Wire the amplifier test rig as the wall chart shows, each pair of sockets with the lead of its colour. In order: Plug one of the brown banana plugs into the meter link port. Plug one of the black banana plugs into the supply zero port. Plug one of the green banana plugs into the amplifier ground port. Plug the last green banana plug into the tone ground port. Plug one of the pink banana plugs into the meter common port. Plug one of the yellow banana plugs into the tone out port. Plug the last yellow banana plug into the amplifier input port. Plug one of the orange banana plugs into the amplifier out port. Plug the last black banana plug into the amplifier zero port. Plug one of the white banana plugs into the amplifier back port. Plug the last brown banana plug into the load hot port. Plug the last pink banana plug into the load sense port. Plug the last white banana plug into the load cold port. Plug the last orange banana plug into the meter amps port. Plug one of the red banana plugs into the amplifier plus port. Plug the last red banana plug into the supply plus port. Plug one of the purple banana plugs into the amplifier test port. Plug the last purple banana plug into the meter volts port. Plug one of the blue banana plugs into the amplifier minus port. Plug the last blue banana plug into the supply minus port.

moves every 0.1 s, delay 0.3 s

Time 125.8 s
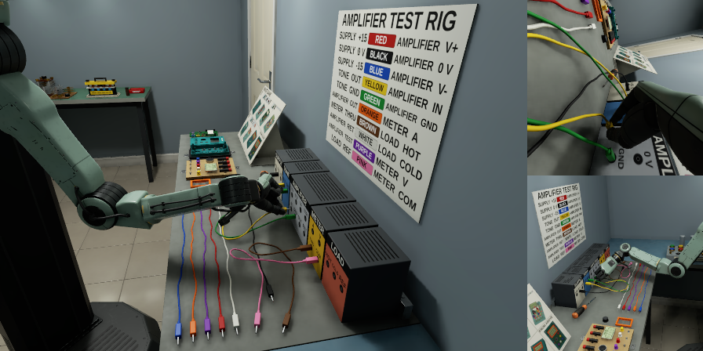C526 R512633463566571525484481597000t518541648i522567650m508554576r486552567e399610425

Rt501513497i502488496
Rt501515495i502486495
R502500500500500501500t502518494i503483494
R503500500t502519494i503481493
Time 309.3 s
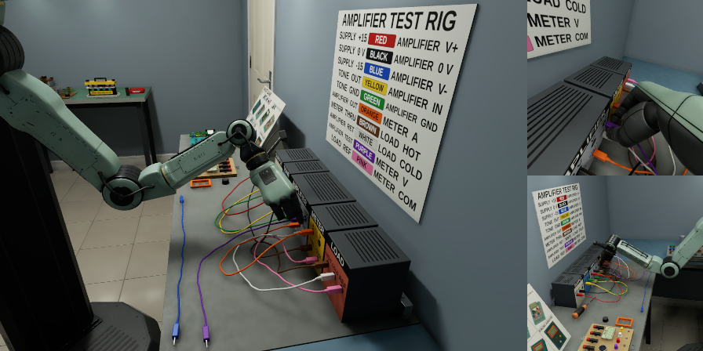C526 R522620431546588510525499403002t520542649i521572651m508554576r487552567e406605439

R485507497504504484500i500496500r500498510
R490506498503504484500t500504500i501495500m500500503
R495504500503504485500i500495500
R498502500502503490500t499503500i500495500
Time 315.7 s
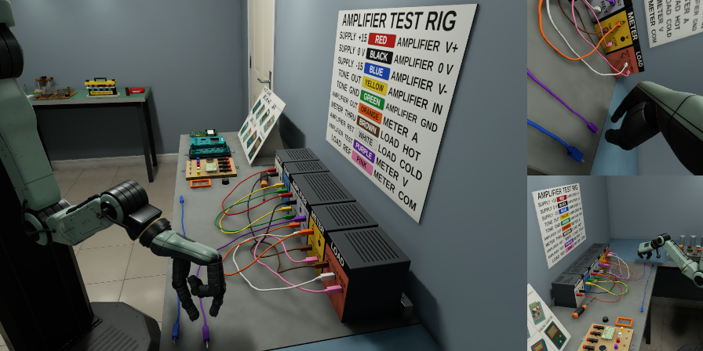C526 R471630361517580442598489515007t520538649i521575650m508552589r487549579e364620423

hold
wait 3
R501510500500498500500
R502519500500497500500
R501520500500497500500
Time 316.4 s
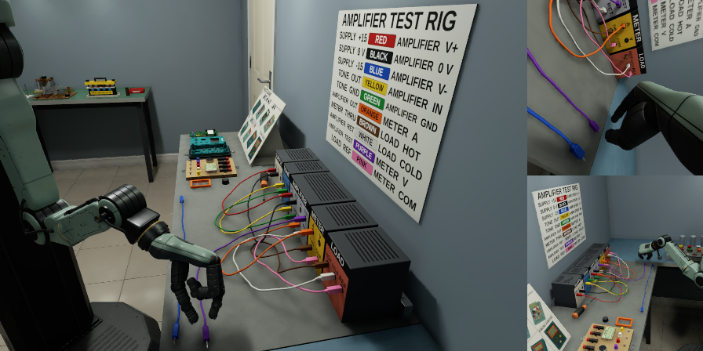C526 R471630361519579441598490517007t520538649i521575650m508552589r487549579e362620424

R500517501
R500515501500499499500
R500512500
R500507500
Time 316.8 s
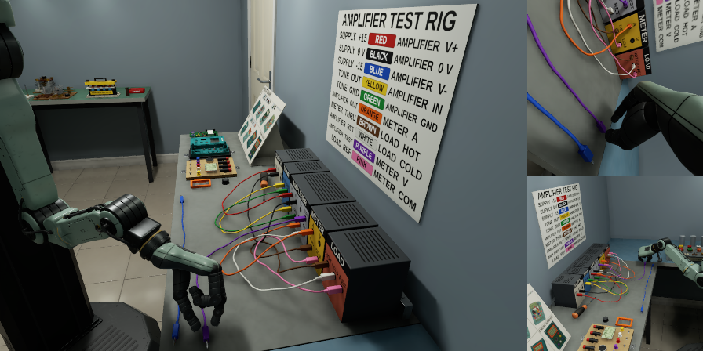C526 R471637361520579442597490521007t520538649i521575650m508552589r487549579e360621424

hold
hold
Rt502501500i500499500
Rt502504500i500496500
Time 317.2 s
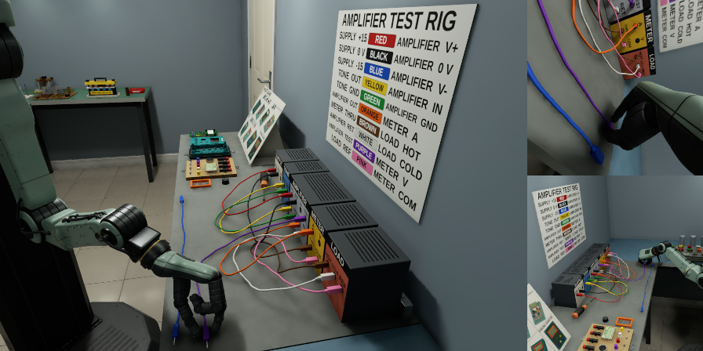C526 R471641361522578442597489521007t518538649i521575650m508552589r487549579e358621425

hold
Rt502505500i500495500
Rt502505500i500495500
Rt503505500i501495500
Rt503502500i500499500
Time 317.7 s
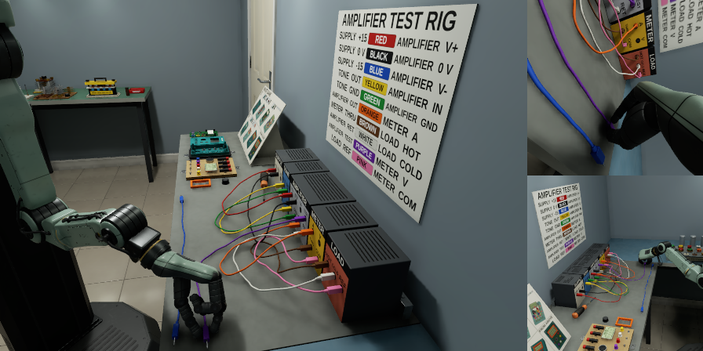C526 R471641362521578442597489521004t517540649i521572650m508552589r487549579e358621425

Rt503508497i501493497m500500499r500500499
Rt504516495i502486495m500500496r500500496
Rt504520493i503482493
Rm500500496r500500496
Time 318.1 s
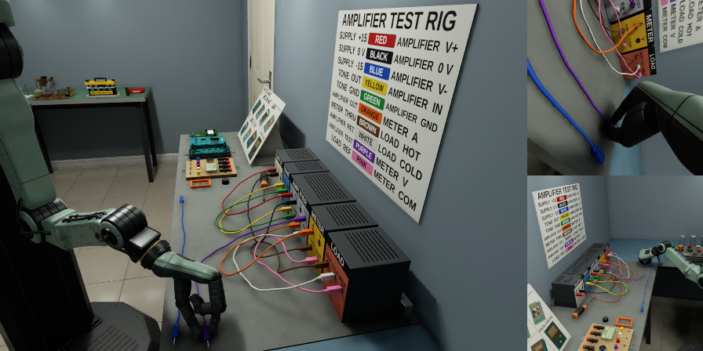C526 R471641362522578442597489521001t517541649i522569651m508552589r487549579e358621425

Rt505519493m500500496r500500497
Rt505519494i503483493m500500496r500500497
Rm500500496r500500497
Rm500500496r500501497
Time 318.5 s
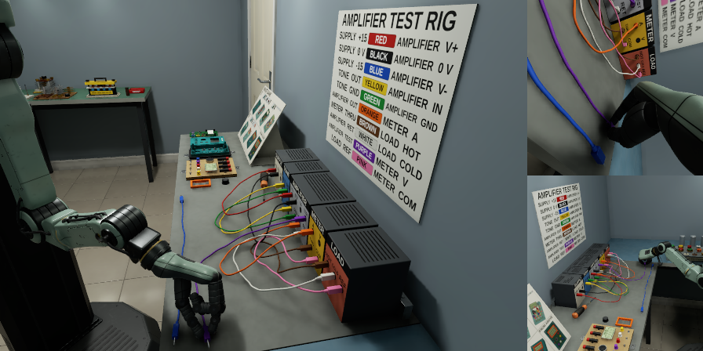C526 R471641361522578442597489521000t516543648i522568650m508553585r487549575e358621425

R500499500500499501500
R502488502499494501500m500500497r500501497
R504476504499488500500t505516495i503485495m500501497
R507470508499484500500t504514496i502487496r500501498
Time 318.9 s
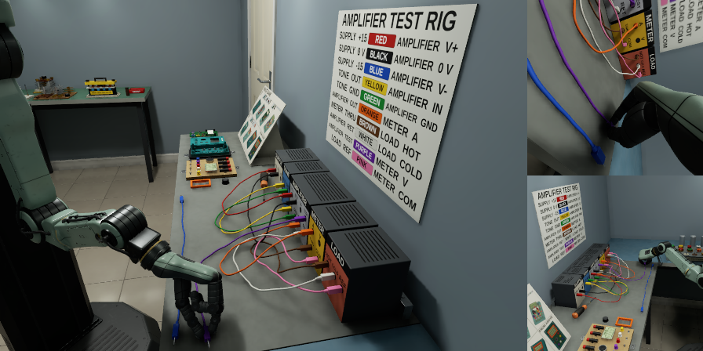C526 R471641361522578442597489521000t517543648i522568650m508553581r487549572e358621425

R511470512498482500500t504516495i502485495m500501498r499501498
R515473515498481500500t504518494i502483493r499502499
R517477517499481500500t504519494i503482493
R518480519499481500500
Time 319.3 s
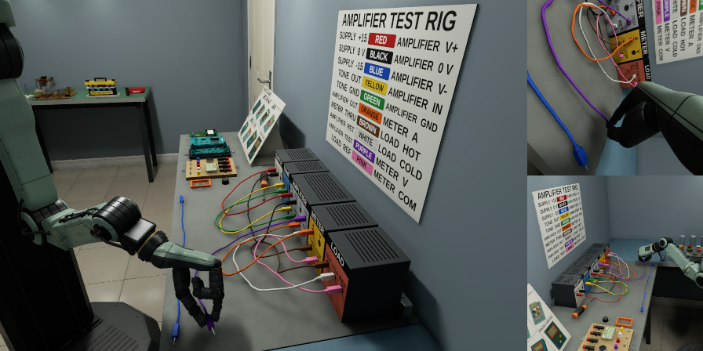C526 R473633364530577445592490537000t517543648i522568650m508554576r487550569e362620423

R519483519498481500500
R520485520498481500500
R520486520499481500500
R521489520499481500500
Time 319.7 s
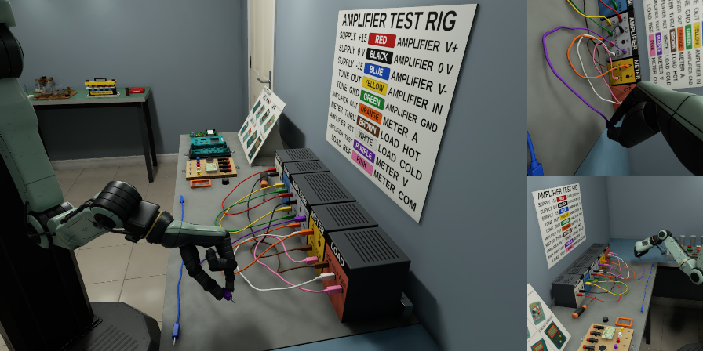C526 R480623370544576452580491559000t517543648i522568650m508554576r486552567e370619417

R522491520499480500500
R522492521499481499500
R522493520499481499500
R522496520498481500500
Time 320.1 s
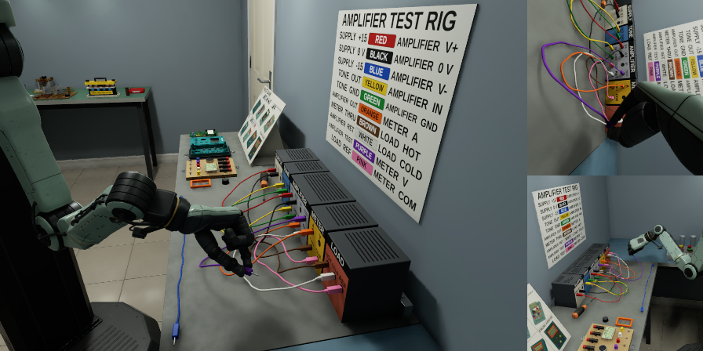C526 R489617380556574464560493580000t517543648i522568650m508554576r486552568e380616412

R523498519498481500500
R524501518499481499500
R525504518499481499500
R525509517499481499500
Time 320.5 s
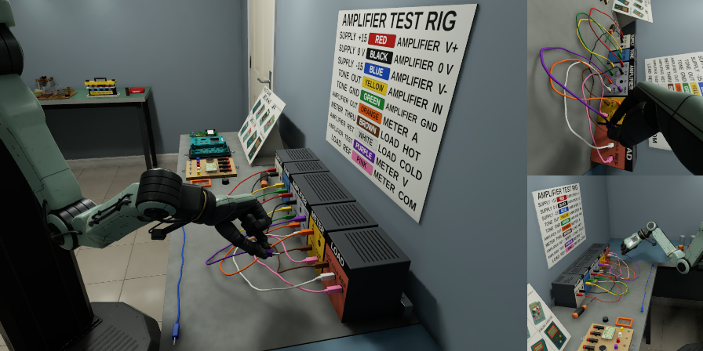C526 R501613391566573482531496595000t517543648i522568650m508554576r486552568e391611407

R526512514499482499500
R522514510499485499500
R517514505499489499500
R509509502499494499500
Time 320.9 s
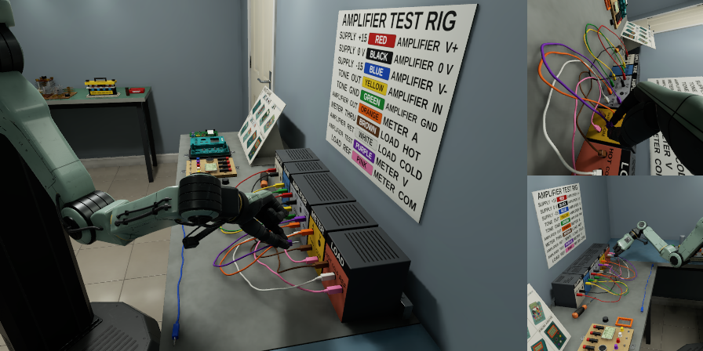C526 R512616399569572500502498600000t517543648i522568650m508554576r486552568e404603404

hold
Rt504516495i502485495
Rt504510497i502491497
Rt503508498i501492498
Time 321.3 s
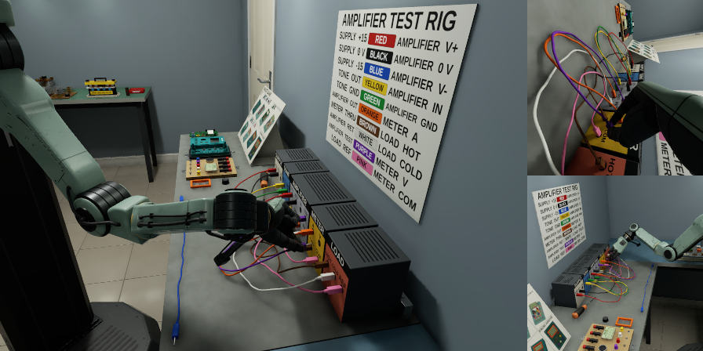C526 R520621403569571511484499599000t517543648i522568650m508554576r486552568e412597401

Ri501492497
hold
hold
R506499501500501501500
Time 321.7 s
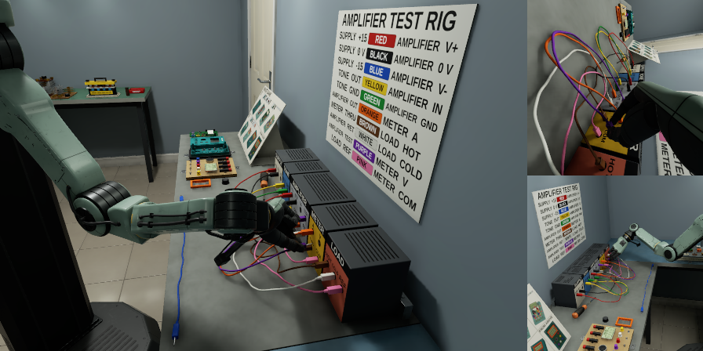C526 R519621403570571511485500599000t518543649i522568650m508554576r486552568e412597401

R511499502
R512499502500501500500
R509500502500501501500
R507497501500501503500
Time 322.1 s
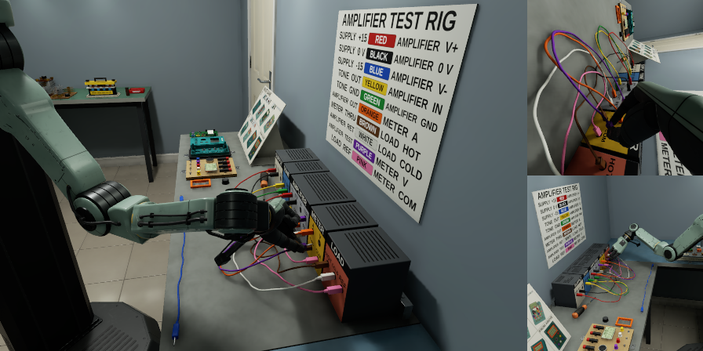C526 R520621403569571511485500599000t518542649i522568650m508554576r486552568e413596401

R505496501499501504500
R503498501499500503500
hold
R501500500t502511497i502490497
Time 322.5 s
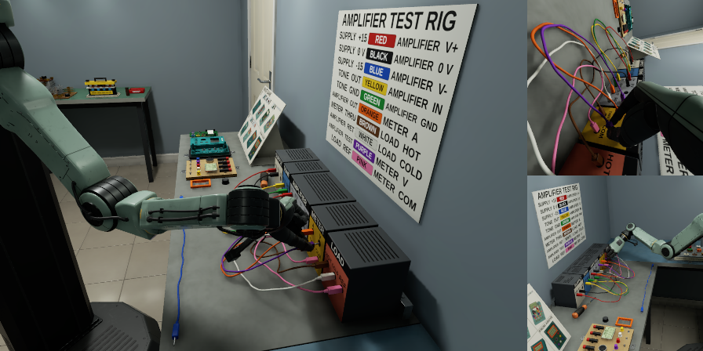C526 R525620404568573510487499599000t518542649i522568650m508554576r486552568e417593401

Rt502513496i502489496
Rt502516495i503486495
R503500502500500501500t502518494i502484494
R505500504500501503500t502520493i502482493
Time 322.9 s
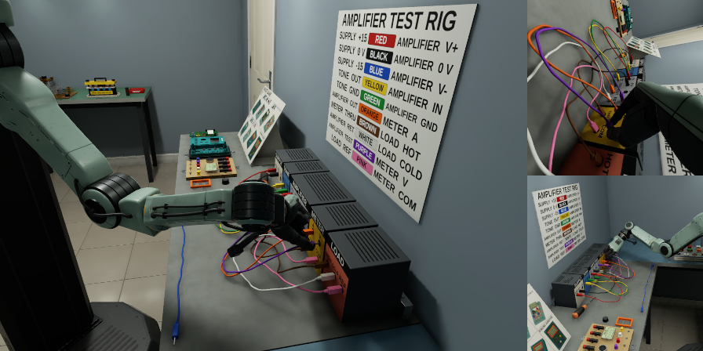C526 R525620404565575509487500599000t518542649i522568650m508554576r486552568e418591401

R506500503499501503500
R505500501499500503500
R504500500
R504501501
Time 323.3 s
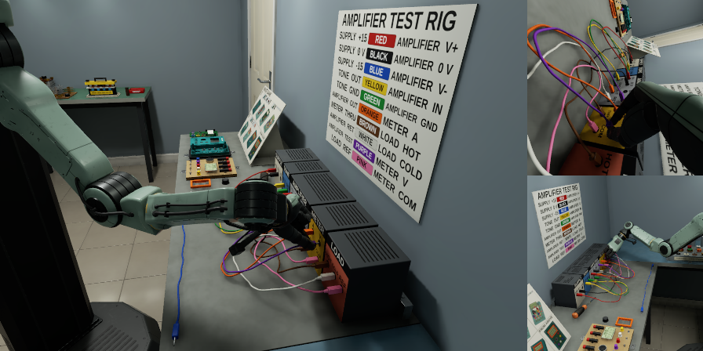C526 R526620404564576509487499599000t518543649i522568650m508554575r486552568e420590401

R504502502
R504501503
R505500502
Rt501514495i502487495
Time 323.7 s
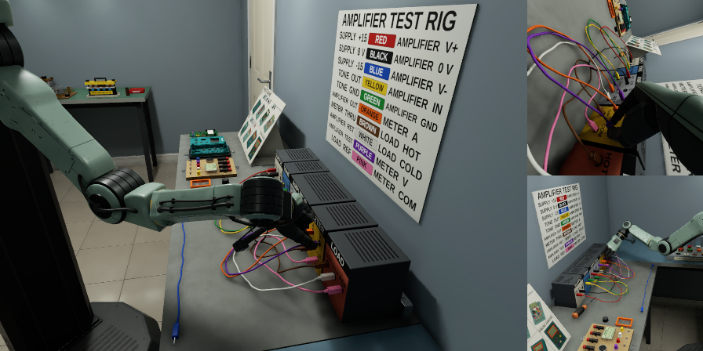C526 R527620404562578508487500599000t518543648i522568650m508554575r486552568e421588401

R504501501500500499500t500505499i501495499
R503502501500500497500t499500500i500501500
R502502500501500496500t499500500
R500502500501500496500t500500499i500501500
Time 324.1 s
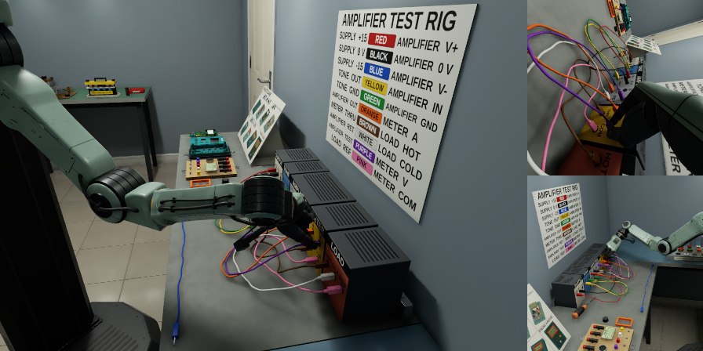C526 R527620405562578508487500599000t518543648i522568650m508554575r486552568e422588401

R498501500500500496500t500500499i500501500
R497500500500500496500t500498500i499503500
R492502498501500497500t500498500i499503500
R486504496501500497500t502500500i500499500m500498514r501496512
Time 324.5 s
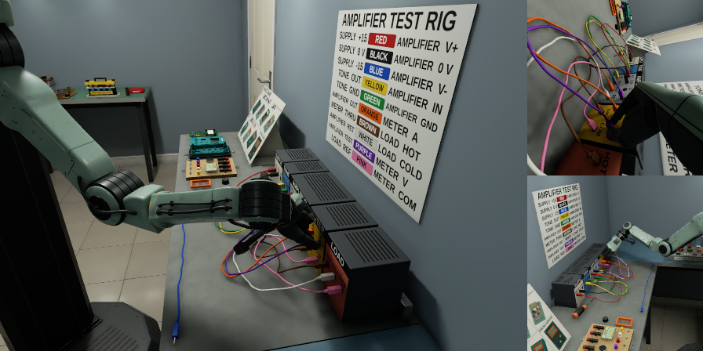C526 R528620405565575508487500599002t518541649i522569650m508554575r486552568e420590402

R485504495500500496500i501496500
R486503495500500496500
R491502497501500496500i500495500
R496501499501500497500i500496500
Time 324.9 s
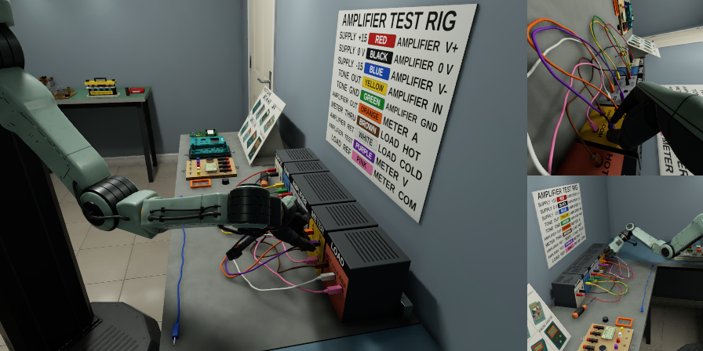C526 R525621404569572509488500599005t518539648i521572650m508553578r486551570e415594402

Ri500495500
R500500500500500499500i501494499
Rt500499500i501494499
Ri501494498
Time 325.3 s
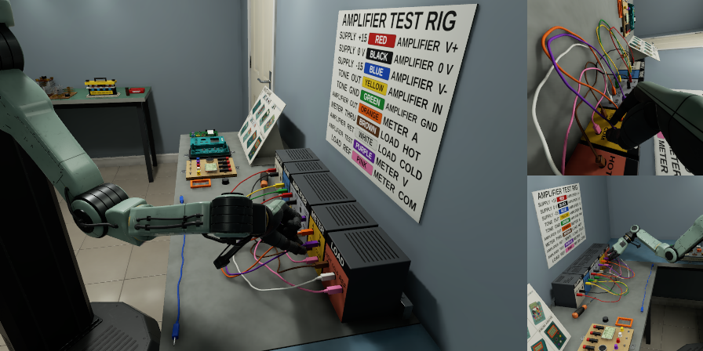C526 R521621403573568509488500599001t520540648i522567650m508552589r487548579e410599402

hold
Rt500503500i500497499
R501500499t501510498i502490497m500500498r500501498
Rt500502500i500501500m500501500r500500501
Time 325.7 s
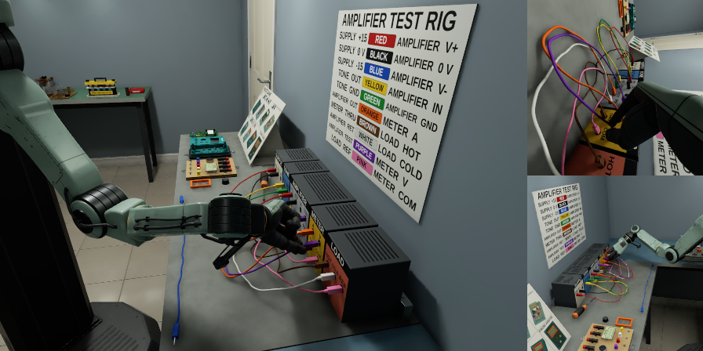C526 R521621403574567509488500599000t520539648i522564651m508552589r487548579e410599402

Rt500503500i500501500m500500501r500500501
Rt499503501
hold
Rt500504500
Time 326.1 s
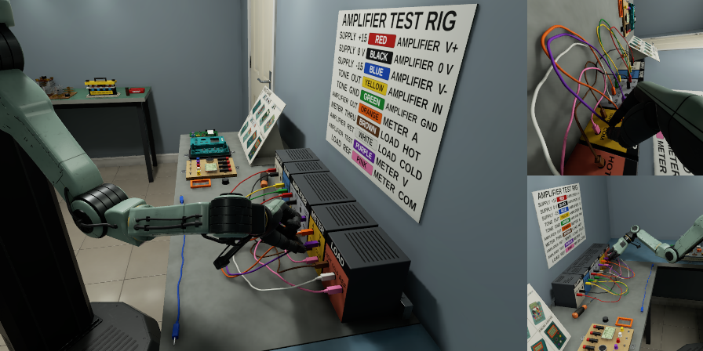C526 R521621403574567509488500599000t520543648i523562650m508552588r487549579e410599402

R501500500t500506500
R503500501
R506500502t500506500
R509500502t500506498i501492498m500500499r500500499
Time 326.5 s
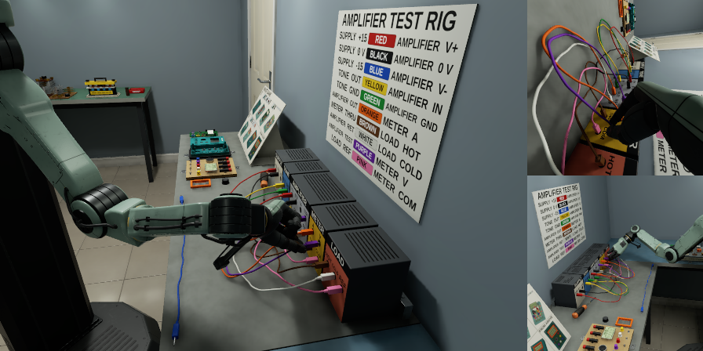C526 R521621403574567509488500599000t519546649i522565651m508552590r487548580e410599402

R510500502t501516493i503480493m500500497r500500497
R511501502t502527488i505470487m500499496r500500496
R510501502t503532485i507466484m500500496
R510501504m500500496r500500496
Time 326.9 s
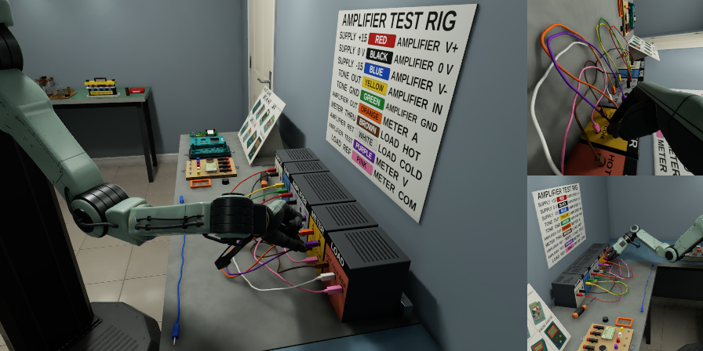C526 R521621403574567509488500599000t520549650i522567651m508552590r487548580e411598402

R512501505m500500496
R512501504m500500496r500500497
R512502503m500500496r500501497
R512502502m500500496r500501497
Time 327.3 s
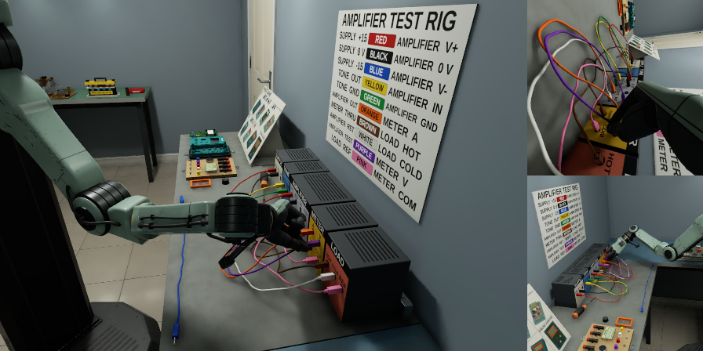C526 R523621403573567509488500599000t522550648i522563650m508552585r487548575e412597402

Rm500500496r500501497
Rm500501497r500501497
hold
R510501503t501528487i506471486m500501500
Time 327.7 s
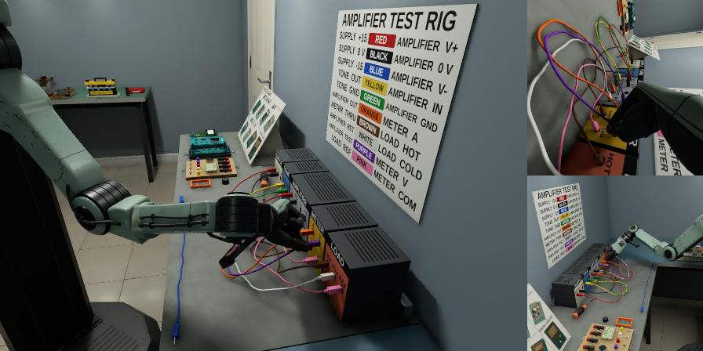C526 R523621403573568509487500599000t522550649i522563650m508552580r487549572e413596402

R504501501t500514494i503485493m500500505r500499504
R501501500t498496499i500505499m500501508r500498509
R500501500t497488500i498512500m500501509r500499510
Rt497486501i498513500m500500507
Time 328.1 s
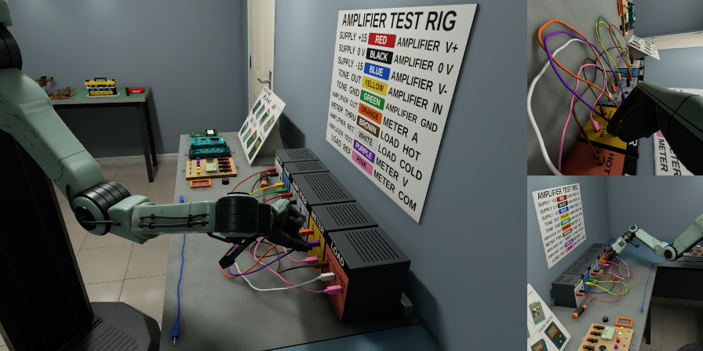C526 R523621403573567509487500599000t522550648i522563650m508553577r487550568e413596402

R499499499t497488501i498510500m500499505r500500503
R495495498500502501500t499496500i499503500m500500502
R490488497501508501500i500499500m500499501
R484485496501513501500t500502500
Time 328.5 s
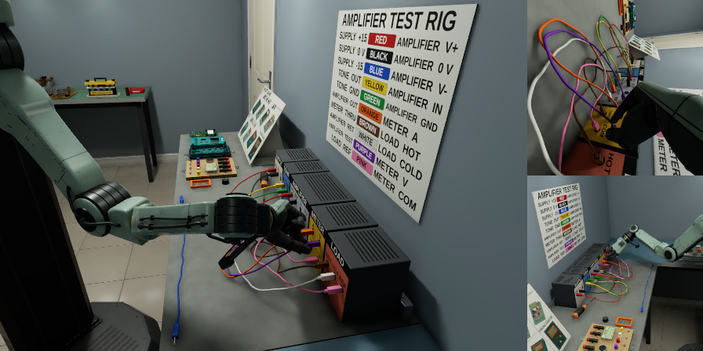C526 R523621403574567509488500599004t520541648i521573650m508554587r487549578e412597402

R478486492501516501500
R474490489502518501500
R472494487503518501500
R470498485503518501500
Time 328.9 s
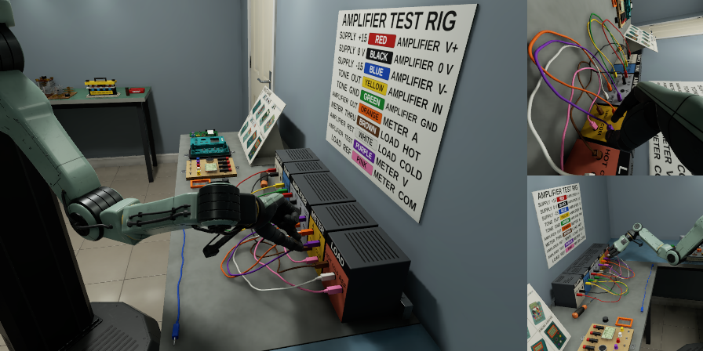C526 R518616400573568500502499600008t519537649i521575650m508552589r487548579e407601404

R470500484502518500500
R469502483502518500500
R469503483502518501500
R469505482502519501500
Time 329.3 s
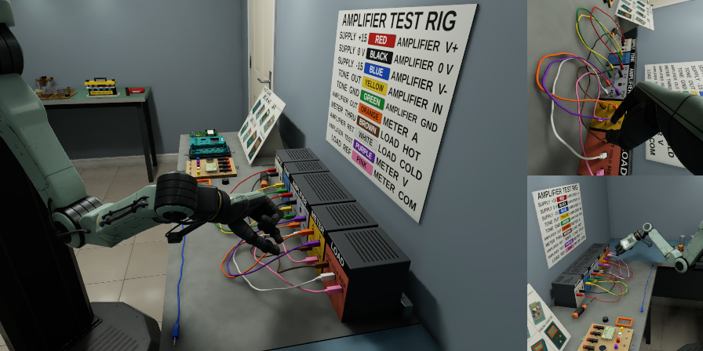C526 R506614394570569484526495596007t519538649i521575650m508552589r487548579e393610408

R469505482502519501500
R470506482501518501500
R470506482501518501500
R471507482502518501500
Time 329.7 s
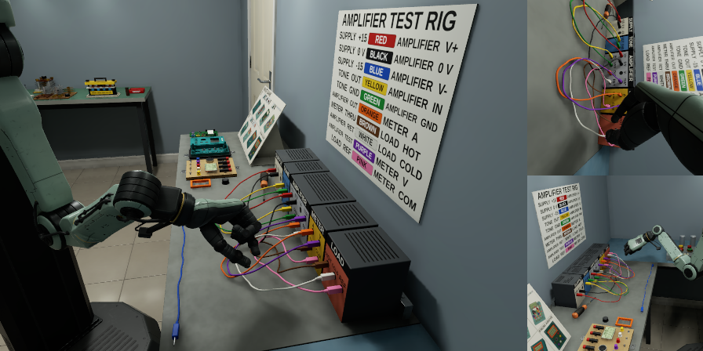C526 R492615386563571468552493585007t519538649i521575650m508552589r487548579e379616413

R472508483502518501500
R472508483502519502500
R473509483502519502500
R475510484502518501500
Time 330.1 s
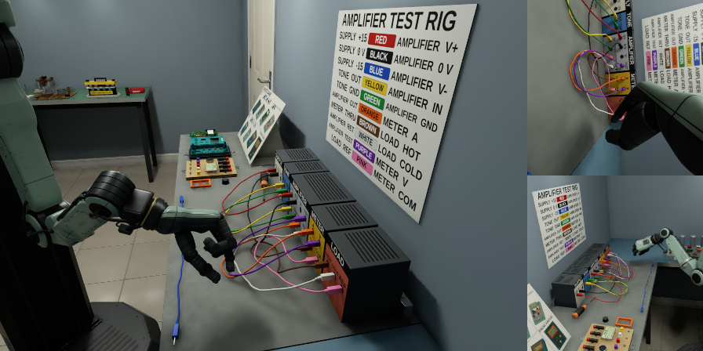C526 R477618376549573453576491565007t519538649i521575650m508552589r487548579e367620419

R476511484502518501500
R479512486502518501500
R482514488502518501500
R487514491502517500500
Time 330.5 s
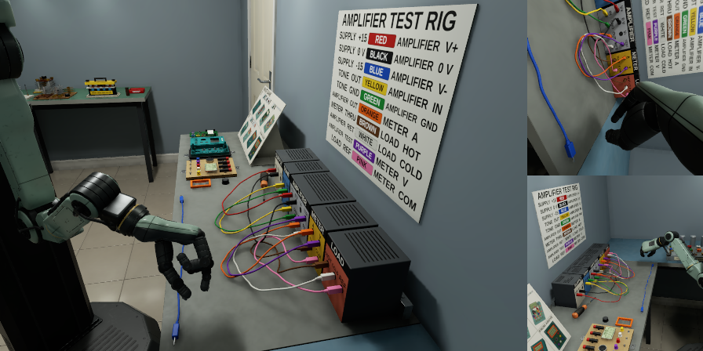C526 R464623368533576444591490541007t519538649i521575650m508552589r487548579e358621425

R493513495501513500500
R497510498500508500500
R500505500500504500500
R500501500
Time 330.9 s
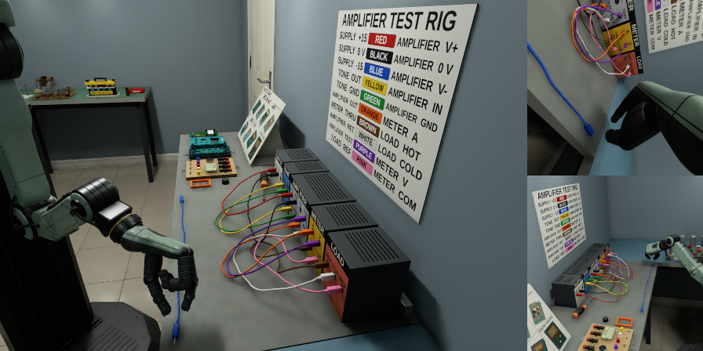C526 R457628363519578441598489518007t519538649i521575650m508552589r487548579e351621429

hold
hold
hold
hold
hold
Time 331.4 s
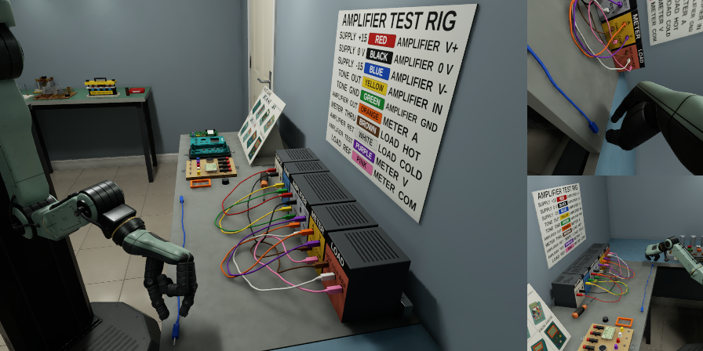C526 R456630363514578440599490510007t519538649i521575650m508552589r487548579e350621430

R500510500
R500519500
R500520500
R500517500
R500514500
R499512500
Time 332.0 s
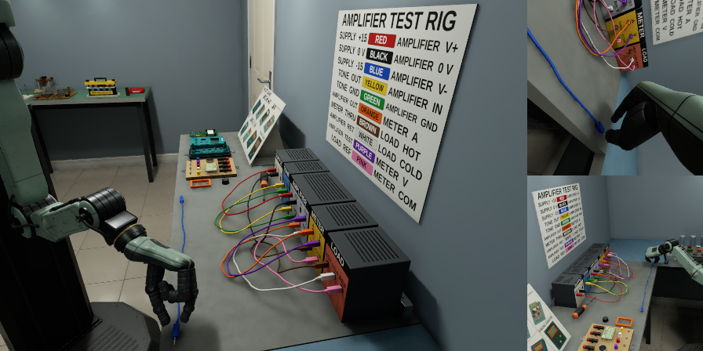C526 R456635363514578440599490510007t519538649i521575650m508552589r487548579e349621431

R499507500
Rt501500500
Rt502499500
Rt502501500i500499500
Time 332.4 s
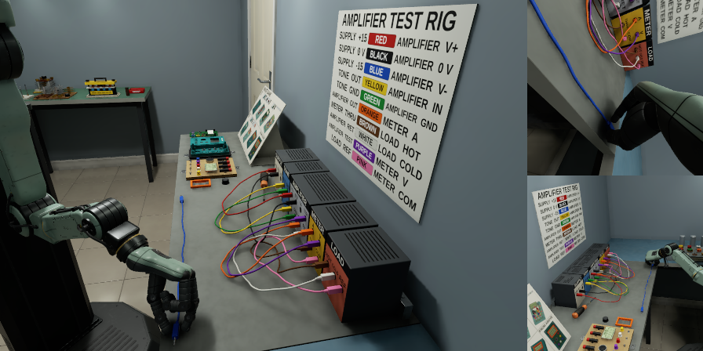C526 R456641363515578439599489510006t518538648i521575650m508552589r487548579e347621432

Rt502504500i500496500
hold
Ri501495500
Rt502505500i501495500
Ri501495500
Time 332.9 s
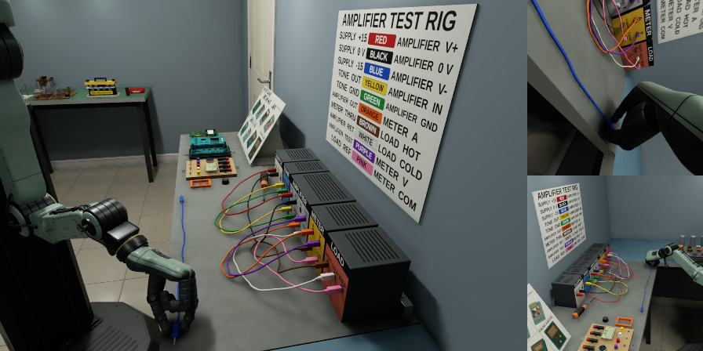C526 R456641363514578439599490510004t517539648i521573650m508552589r487548579e347621432

Rt502502500i499500500
Rt503507498i501493498m500500499r500500499
Rt503514496i502486495m500500496r500500497
Rt504519493i503481492r500500496
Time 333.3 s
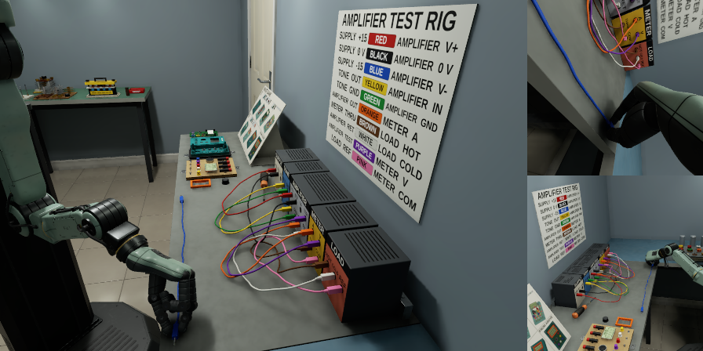C526 R456641363514578439599490510000t517541649i522569651m508552589r487548579e347621432

Ri503482493m500500496
Rt504520493i503482493m500500496r500500497
Rm500500496r500500497
Rm500500496r500500497
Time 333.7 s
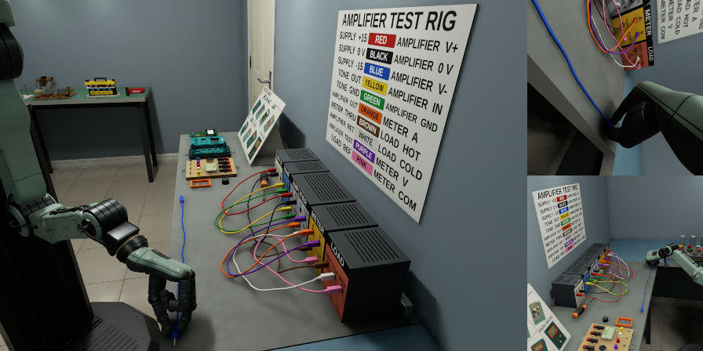C526 R456641363515578439599490510000t517542648i522567650m508552586r487548576e347621432

Rm500500496r500501497
R501499501m500500496r500501497
R504487503500497500500
R507474506500493500500t504516495i503484494m500501497r500501497
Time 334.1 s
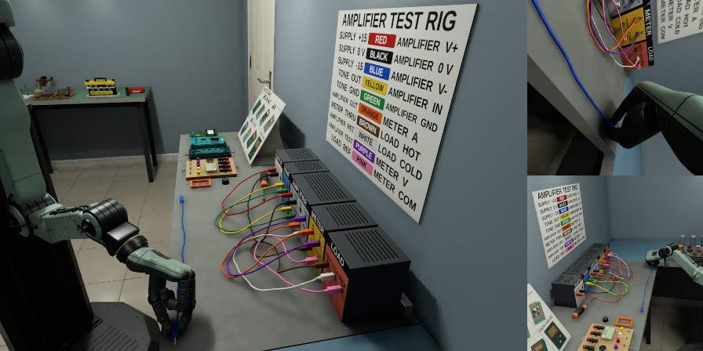C526 R456641363515578439599489510000t517543648i522567650m508552581r487548573e347621432

R513472511500488500500t504514496i502486495
R518478515499484499500t504513497i502488496m500501498
R520482516499482499500t504515496i502486495r499502499
R521483516499481499500t504517495i503484495
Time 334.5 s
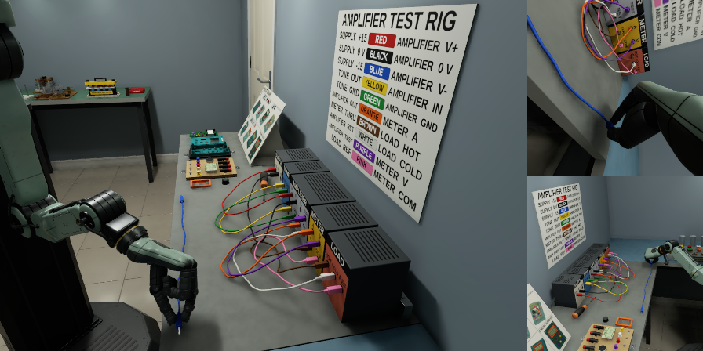C526 R458634365519578441598489518000t517543648i522567650m508553577r487550569e349621431

R521483517499481499500t504519494i503482493
R520484519500481499500i503481493
R519485522500481499500t504519493
R518486523500481499500
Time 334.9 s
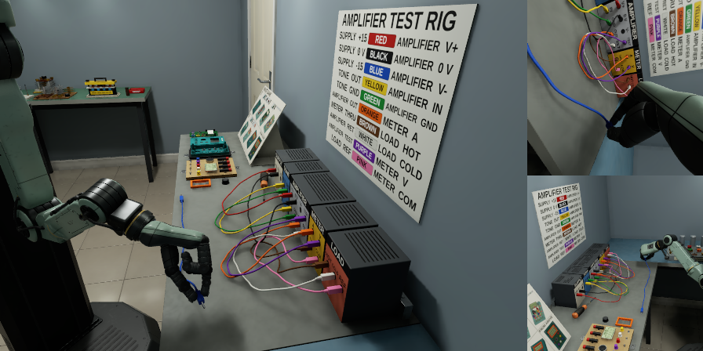C526 R468626372536576446589489544000t518543649i522568650m508554575r486552568e355621427

R517487525500481499500
R517487527500481499500
R517488529500482499500
R516489531500482499500
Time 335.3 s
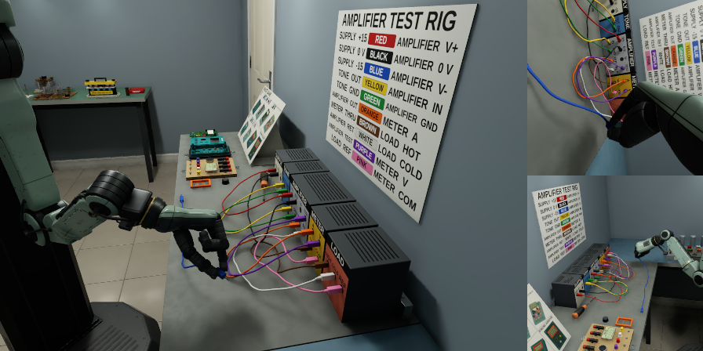C526 R476620381549575456575488565000t517543648i522567650m508554575r486552568e364620422

R515490533500481499500
R514491534500481499500
R515492535501481499500
R515493535501481499500
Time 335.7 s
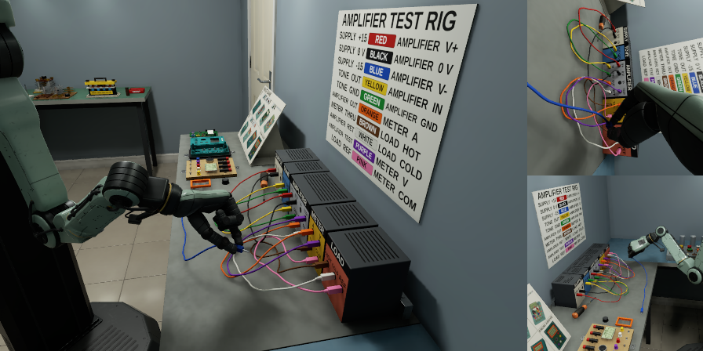C526 R484615395560574471554488583000t517543648i522567650m508554575r486552568e372619418

R516494536500482499500
R518495536500482499500
R521497537501481499500
R523501537501481499500
